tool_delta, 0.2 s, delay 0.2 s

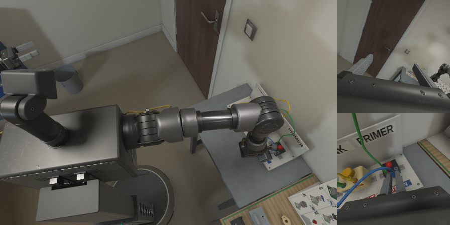R 454 1103 336, 76 63 15, 20 0 -98, 11. L -631 668 677, 81 8 58, 57 -31 -76, 110. Base. Camera 1186, -6 89 46, 100 7 0

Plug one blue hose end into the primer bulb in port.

R500500500500500500489 L500500500 B500500500
